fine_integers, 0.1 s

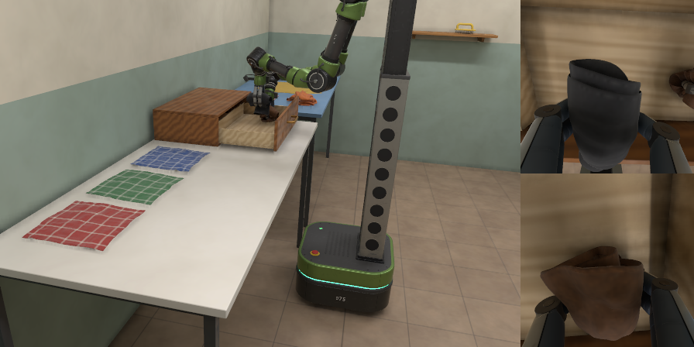R 501 -252 43, 0 0 -100, -3 -100 0, 25, tips 0 -22 146, 12 20 146, -12 21 146. L 496 -14 167, 1 0 -100, -5 -100 0, 27, tips 0 22 146, 12 -22 146, -12 -22 146. Base. Camera 0 2062 642, 21 -91 -37, -97 -24 3
50143,-25195,4268,-31383,408,-22,2521,0,-2171,14577,1151,2031,14610,-1152,2090,14641,49613,-1368,16742,-31378,861,-122,2651,0,2165,14559,1151,-2234,14614,-1151,-2157,14613,0,0,0

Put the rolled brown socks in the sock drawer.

50133,-25146,3785,-31385,398,-22,2321,0,-2040,14507,1151,2002,14567,-1152,1968,14601,49623,-1382,16747,-31378,866,-122,2478,0,2076,14479,1151,-2204,14582,-1152,-2125,14600,-4,-13,1
